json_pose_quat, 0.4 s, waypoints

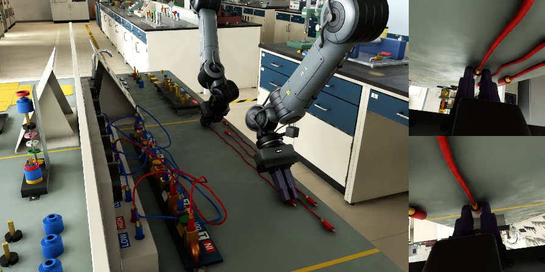R 117 -266 12, 8 -71 -70, 99 12 0, 14. L 95 290 11, -4 71 -71, -100 -6 0, 12. Base. Camera 535 960 493, -29 -87 -39, -95 32 0
{"right": {"position": [0.117, -0.266, 0.012], "rotation": [0.288, 0.613, 0.690, -0.256], "gripper": 0.014}, "left": {"position": [0.095, 0.290, 0.011], "rotation": [0.265, -0.672, 0.634, 0.276], "gripper": 0.012}, "base": [0.000, 0.000, 0.000]}

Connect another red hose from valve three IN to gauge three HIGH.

{"right": {"position": [0.118, -0.266, 0.012], "gripper": 0.000}, "left": {"position": [0.095, 0.291, 0.011], "gripper": 0.000}}
